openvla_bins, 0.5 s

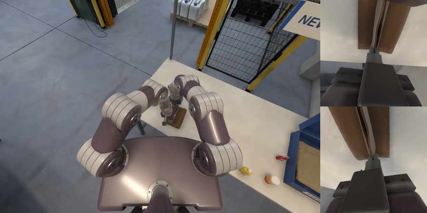R 136 -4 1021, 21 54 82, -89 -25 39, 4. L 77 105 954, 21 53 82, 88 26 -40, 4. Base. Head 0 62. Camera 1749, 0 -47 -88

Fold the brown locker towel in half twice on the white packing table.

134 126 119 131 124 134 0 125 121 116 130 125 132 6 128 128 128 128 128
